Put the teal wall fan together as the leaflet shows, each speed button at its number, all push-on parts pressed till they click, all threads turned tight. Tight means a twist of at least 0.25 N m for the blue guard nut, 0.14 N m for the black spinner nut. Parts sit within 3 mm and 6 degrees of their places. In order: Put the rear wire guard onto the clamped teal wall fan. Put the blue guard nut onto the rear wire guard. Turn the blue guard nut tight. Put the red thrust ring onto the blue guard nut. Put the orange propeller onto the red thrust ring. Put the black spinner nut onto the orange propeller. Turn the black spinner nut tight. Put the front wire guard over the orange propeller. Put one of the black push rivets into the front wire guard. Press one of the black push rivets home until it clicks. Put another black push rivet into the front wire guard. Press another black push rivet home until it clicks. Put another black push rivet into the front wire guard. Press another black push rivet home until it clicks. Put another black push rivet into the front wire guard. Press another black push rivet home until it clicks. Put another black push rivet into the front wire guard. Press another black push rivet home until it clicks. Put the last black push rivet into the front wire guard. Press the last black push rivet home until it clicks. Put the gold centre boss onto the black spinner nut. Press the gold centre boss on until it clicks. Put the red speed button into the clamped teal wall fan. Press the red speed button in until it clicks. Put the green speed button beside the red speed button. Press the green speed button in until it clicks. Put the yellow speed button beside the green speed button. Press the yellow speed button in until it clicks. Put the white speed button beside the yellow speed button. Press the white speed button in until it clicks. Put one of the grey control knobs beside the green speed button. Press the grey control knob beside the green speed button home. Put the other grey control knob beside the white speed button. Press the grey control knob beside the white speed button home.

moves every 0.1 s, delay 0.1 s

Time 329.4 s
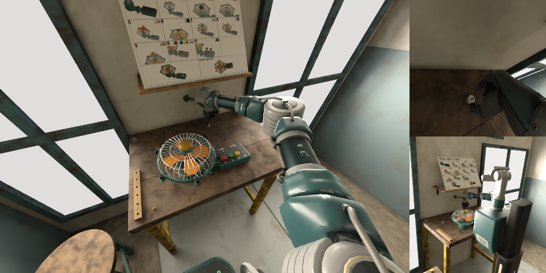C541 R507619419501600500531500595019t515523625i516570626m506543574r490541566l479539560e552563346 E479543

R524499524501509500500
R524502524
R524506524
R524508524t500504500i499497500
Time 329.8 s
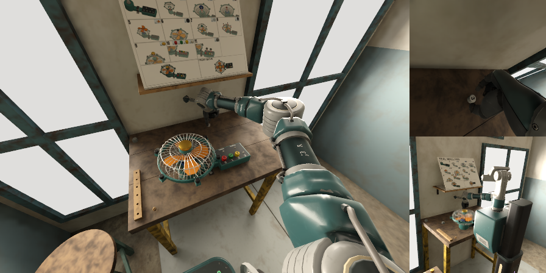C541 R507620419500600500531500595019t515523625i516570626m506543574r490541566l479539560e552563346 E479543

R524507524t500506500i499494500
R525503524t500506500i500494500
R525500525t500505500i500493500
Rt500505500i501493500
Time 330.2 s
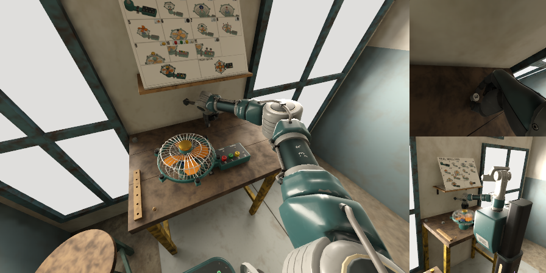C541 R507623419500600500531500595009t515530625i515564626m506543574r490541566l479539560e552565346 E479543

R525498525t500505500i501493500
Rt501503499i501495499
Rt501510497i501490496m500500498r500500498l500500498
Rt502517494i503484493m501500497r500500497l501500497
